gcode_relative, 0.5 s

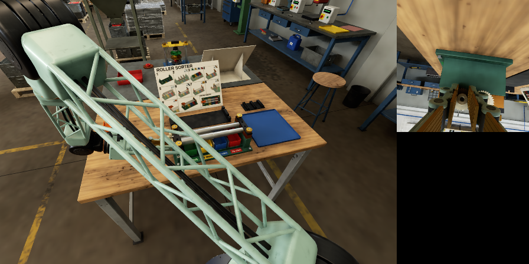R 629 200 98, 0 -94 -34, 100 0 0, 20. Base. Head -15 45. Camera 59 190 738, 68 -18 -71, -26 -97 0

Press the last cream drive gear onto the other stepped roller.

G91 G1 X-0.3 Y11.1 Z-0.7 A0.0 B0.0 C0.0 S0.5
M100 (base) 0.0 -0.2 -0.1
